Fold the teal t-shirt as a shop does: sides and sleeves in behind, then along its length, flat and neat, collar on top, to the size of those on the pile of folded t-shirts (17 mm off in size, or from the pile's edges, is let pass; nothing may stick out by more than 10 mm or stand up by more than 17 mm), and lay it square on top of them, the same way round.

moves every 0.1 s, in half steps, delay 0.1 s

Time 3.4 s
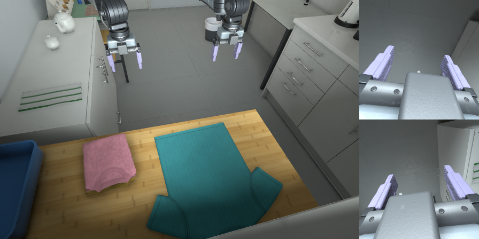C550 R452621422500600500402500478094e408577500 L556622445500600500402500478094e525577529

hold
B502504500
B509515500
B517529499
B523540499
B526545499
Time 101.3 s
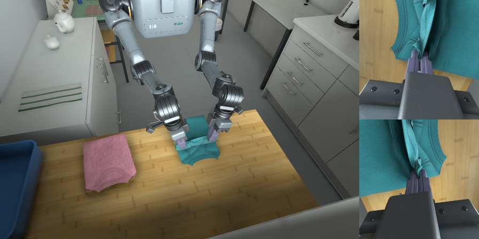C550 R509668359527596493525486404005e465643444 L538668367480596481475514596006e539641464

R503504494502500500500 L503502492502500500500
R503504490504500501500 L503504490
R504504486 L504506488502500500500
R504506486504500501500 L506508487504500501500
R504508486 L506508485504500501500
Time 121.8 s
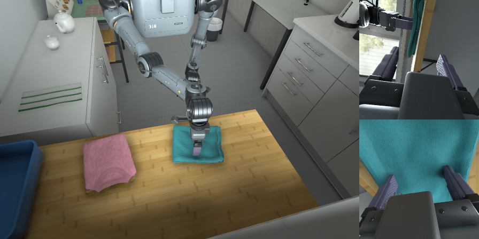C550 R522676367500600499504499400094e474629440 L525679425498500400500600500076e542670569

R498502502502470500500
R498502500502470500500
R498502500500468500500
R500502500500466500500
R498504502500464500500
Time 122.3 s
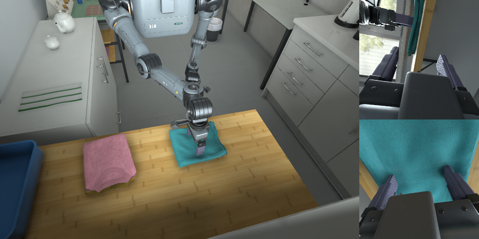C550 R522676367500600500533500406094e473631441 L525679425498500400500600500076e542670569

R498502502500464500500
R498502502500464500500
R500502500500464500500
R500502500500464500500
R500502500500462498500
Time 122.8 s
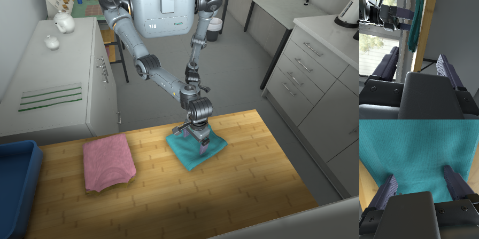C550 R521676367500600500562500421094e471633441 L525679425498500400500600500076e542670569

R500502502500462498500
R500502502500464500500
R498504500500464500500
R498504500500464500500
R500502500500464500500
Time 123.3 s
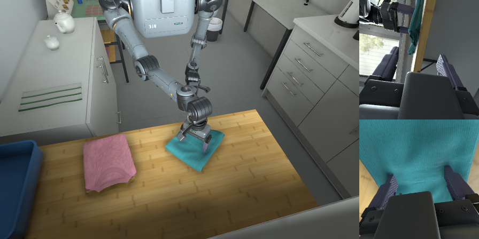C550 R521676367500600500585500447094e470634441 L525679425498500400500600500076e542670569

R500502502500466500500
R500502502500468500500
R500504500500468500500
R500502500500468500500
R498502502502470500500
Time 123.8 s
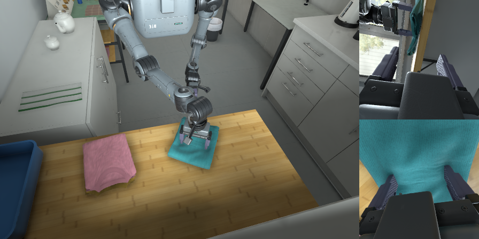C550 R521676367500600499597500475094e470634441 L525679425498500400500600500076e542670569

R497502504502472500500
R499502504500474500500
R499504504500474500500
R499504506500474500500
R497502506500476500500
